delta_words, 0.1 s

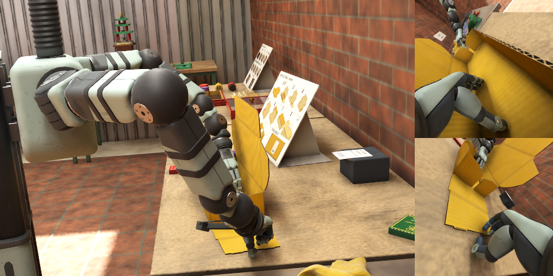R 74 532 1040, 9 98 19, 43 -21 88, 9, tips 14 24 90, 15 55 92, 5 36 62, -8 34 56. L 20 525 1424, 4 100 -2, -25 3 97, 81, tips 13 11 102, 18 -89 104, 3 -90 105, -10 -90 102. Base. Camera 537, -2 25 97, 100 7 0

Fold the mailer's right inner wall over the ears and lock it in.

R right 1 down 6 away 1 tipaway 0 open 1t500500500i500499500m500500500r500500500 L left 4 down 16 away 2 tipleft 1 close 7t501492502i500500500m499502501r500500500
